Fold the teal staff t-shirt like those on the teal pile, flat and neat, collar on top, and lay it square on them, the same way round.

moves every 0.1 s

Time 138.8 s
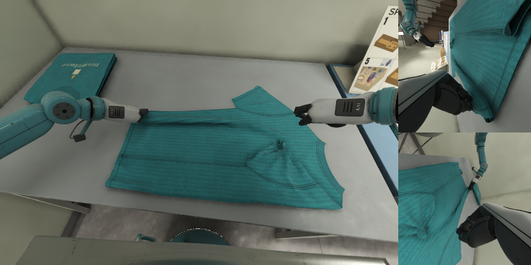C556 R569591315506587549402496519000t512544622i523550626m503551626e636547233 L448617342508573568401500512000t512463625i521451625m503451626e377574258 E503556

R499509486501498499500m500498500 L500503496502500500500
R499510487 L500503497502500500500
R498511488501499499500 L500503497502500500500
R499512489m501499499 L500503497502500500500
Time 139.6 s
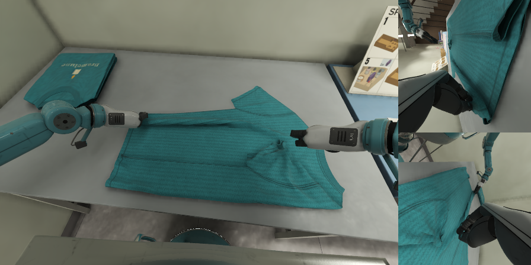C556 R568601304506586551401498516000t512544622i522550625m504551626e636543227 L448619339508568572401500512000t512463625i521451625m503451626e376574255 E503556

R499511492 L500503498501500500500
R499511493501499499500 L500502498501500499500
R499510493i500498500 L500501499
R499507495 L499501499501500500500
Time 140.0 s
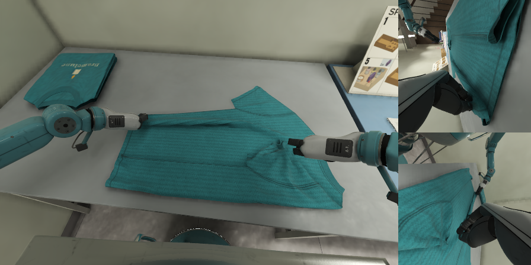C556 R568605301507585552401499514000t512544622i522551625m504551626e636543226 L448620339509567573401500512000t512463625i521451625m503451626e376574254 E503556

R500504497
Ri499498499
hold
hold
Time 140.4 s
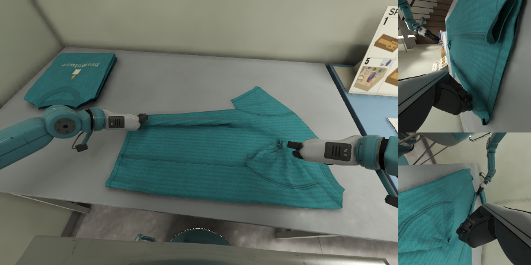C556 R568606300506585552401499514000t512544622i522550625m504551626e636542226 L448620339508567574401500512000t512463625i521451625m503451626e376574254 E503556

hold
R500500506t500499500i501500500m500501500 L501498502499500500500
R500500511499501501500t499488502i501510502m499511501 L501496503498500500500
R500500514498502501500t499476502i501521502m499519502 L501495504498500500500
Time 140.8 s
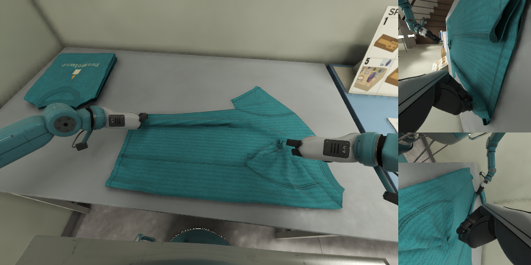C556 R568606303506585552401498515000t512541623i523552626m503554626e636544227 L448619339509568573401500512000t512463625i521451625m503451626e376574255 E503556

R500500514498502501500t500474501i500522501m500520500 L501495505498500500500
R499499515499502501500t501482500i499518499m501514499 L501495505497500501500
R500499516499502502500t502491499i498510498m501510498 L501494505496500501500
R500500518498502502500t502497500 L501494506496500500500
